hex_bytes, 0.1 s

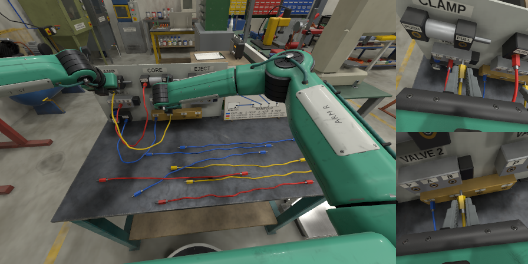R -130 406 591, -4 71 70, 100 -1 6, 15. L -359 300 561, -8 71 70, 99 -1 12, 15. Base. Head -6 44. Camera 1364, 0 70 72, 100 0 0

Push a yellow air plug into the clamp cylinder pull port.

7F87E17FB810801804FFF8077EC812800800800FFF800800800800800
